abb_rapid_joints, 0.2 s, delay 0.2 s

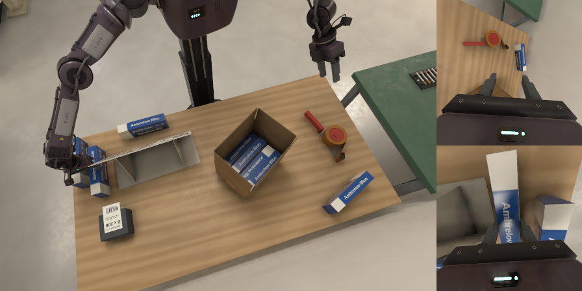R joints 53 63 -119 27 -35 48 -93, 315 -690 86, 2 15 -99, -13 -98 -15, 45. L joints 133 62 -126 124 -74 -16 -122, 510 304 442, 54 19 -82, 84 -5 54, 56. Torso joints 918. Base. Camera 830 -253 1069, -36 14 -92, 41 91 -3
T_ROB_R: MoveAbsJ [53.0,63.1,-119.2,27.3,-35.0,48.3,-92.5], vmax, fine, tool0;
T_ROB_R: g_MoveTo 44.9;
T_ROB_L: MoveAbsJ [133.5,62.1,-126.2,124.3,-74.2,-16.5,-122.4], vmax, fine, tool0;
T_ROB_L: g_MoveTo 55.8;
Set_torso [918.5];
Set_base [0.0,0.0,0.0];

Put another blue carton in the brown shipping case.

T_ROB_R: MoveAbsJ [77.5,75.4,-122.9,42.1,-54.2,37.0,-105.4], vmax, fine, tool0;
T_ROB_R: g_MoveTo 30.4;
T_ROB_L: MoveAbsJ [133.6,62.4,-126.3,124.3,-74.1,-16.6,-122.6], vmax, fine, tool0;
